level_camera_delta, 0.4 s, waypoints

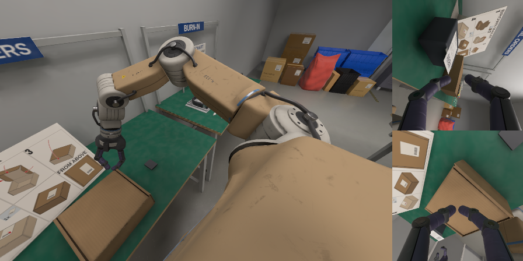R -325 443 277, -27 92 -28, 95 29 5, 3, tips 0 -11 146, 0 9 147. L -424 513 -218, -26 20 95, -21 -97 14, 23, tips 0 20 146, 0 -20 146. Base. Head -57 42. Camera 632, 0 67 74, 100 0 0

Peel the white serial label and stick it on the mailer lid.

R500500500500500500497t500506499i500492498 L499504505500500500501t500500500i500500500 B500500500
